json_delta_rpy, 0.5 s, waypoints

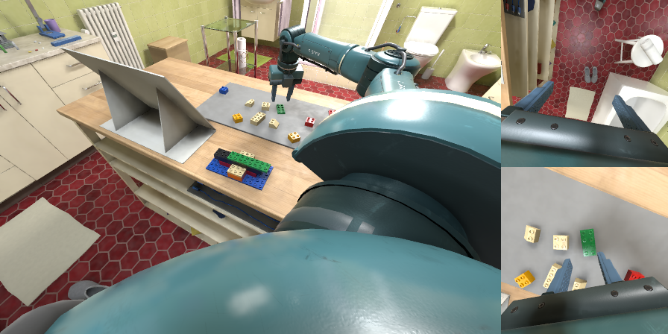R 451 -645 79, 14 -12 -98, -67 -74 -1, 48. L 611 239 318, 0 0 -100, -25 97 0, 110. Base. Head -48 49. Camera 81 -58 463, 44 -48 -76, -74 -67 0

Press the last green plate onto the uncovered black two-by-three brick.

{"right": {"position": {"x": 5.0, "y": -18.8, "z": -24.5}, "rotation": {"roll": -1.0, "pitch": -1.0, "yaw": -4.9}}, "left": {"position": {"x": -0.2, "y": 0.0, "z": -0.4}}, "base": {"forward": 0.6, "left": 0.7, "turn_left": -0.1}}
